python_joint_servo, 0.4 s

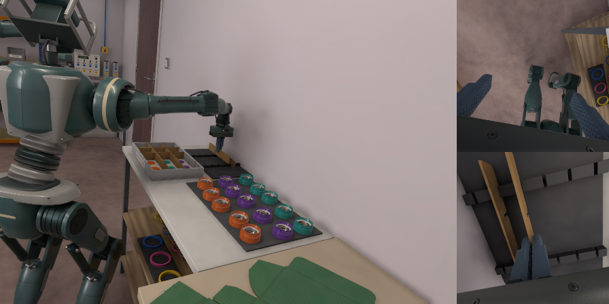R joints 103 61 -118 60 -76 79 -39, 508 -531 68, 0 0 -100, -58 81 0, 2. L joints 138 51 -108 112 125 -98 59, 359 211 301, 0 0 -100, 0 -100 0, 110. Torso joints 317. Base. Camera -888 -662 499, 95 6 -30, 10 -98 15
right.servo_j([1.797, 1.060, -2.063, 1.043, -1.329, 1.377, -0.685])
right.gripper.move(0.002)
left.servo_j([2.413, 0.885, -1.877, 1.959, 2.185, -1.716, 1.038])
left.gripper.move(0.110)
torso.move(0.317)
base.move(0.000, 0.000, 0.000)

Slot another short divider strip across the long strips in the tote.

right.servo_j([1.971, 1.156, -2.102, 1.295, -1.378, 1.463, -0.764])
right.gripper.move(0.000)
base.move(0.000, 0.000, -0.001)
